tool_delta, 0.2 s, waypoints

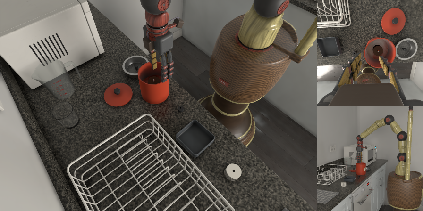R -19 577 530, 1 100 1, -61 0 79, 62. Base. Camera 1666, -4 84 54, 100 4 0

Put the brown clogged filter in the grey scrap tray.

R505531505499500500500
